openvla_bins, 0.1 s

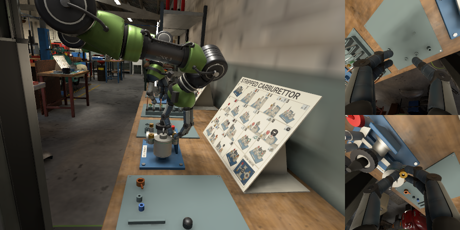R 7 54 631, -16 95 28, 84 27 -46, 10, tips 0 -15 146, 12 13 147, -12 12 147. L -61 -75 894, 8 88 46, -58 42 -70, 40, tips 0 29 146, 12 -28 146, -12 -28 146. Base. Camera 331, 6 -96 -28

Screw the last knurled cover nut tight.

129 128 128 124 157 137 0 128 132 126 128 125 127 128 125 127 128 128 128 128 128 128 81 128 128 128 128 128 128 128 128 128 128 128 128
